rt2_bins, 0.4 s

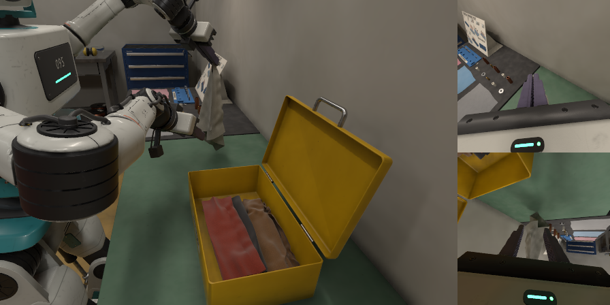R 442 45 191, 41 71 -57, -86 51 1, 50. L 537 239 373, 54 57 -62, 73 -68 0, 3. Base. Camera 398 -687 511, 19 87 -46, 98 -20 3

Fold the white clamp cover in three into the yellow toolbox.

0 147 147 127 138 134 163 162 128 128 128 128 128 128 253 128 128 128
